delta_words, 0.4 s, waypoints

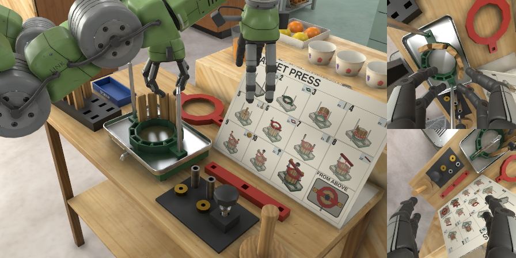R 124 384 721, 0 100 1, -4 -1 100, 126, tips 18 -74 147, 18 74 147, -18 74 147, -18 -74 147. L -67 536 939, 0 100 0, 96 0 27, 53, tips 18 34 147, 18 -34 147, -18 -18 147, -18 18 147. Base. Camera 728, 0 58 81, 100 -1 0

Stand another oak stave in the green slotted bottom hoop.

R left 1 tipaway 0m500500500 L left 93 down 8 near 33 ccw 23 open 1i500499500m500499500 B500500500
